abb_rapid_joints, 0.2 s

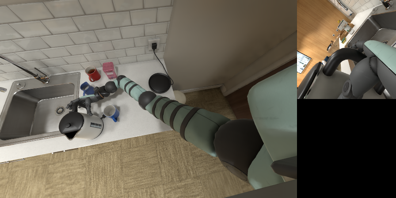R joints 55 42 38 -78 -5 84, 565 -267 139, 48 87 -6, 87 -49 -12, 96, tips 16 -38 107, 28 121 114, 5 122 115, -18 120 112, -43 118 91. Torso joints 353. Base. Camera 190 -55 703, -7 -36 -93, -98 18 0
MoveAbsJ [55.3,42.0,37.9,-78.4,-5.1,83.6], vmax, fine, tool0;
g_MoveTo 96.0;
Set_thumb [15.5,-37.9,106.5];
Set_index [27.7,121.4,113.5];
Set_middle [5.0,121.9,114.6];
Set_ring [-17.6,120.0,111.7];
Set_little [-43.3,117.9,90.5];
Set_torso [352.8];
Set_base [0.0,0.0,0.0];

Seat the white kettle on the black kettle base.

MoveAbsJ [55.3,41.8,38.2,-78.4,-5.1,83.7], vmax, fine, tool0;
Set_thumb [15.4,-38.0,106.4];
Set_index [25.8,106.4,119.5];
Set_middle [5.0,105.9,118.6];
Set_ring [-16.6,105.0,116.7];
Set_little [-41.3,106.9,99.5];
Set_base [0.2,0.0,0.0];
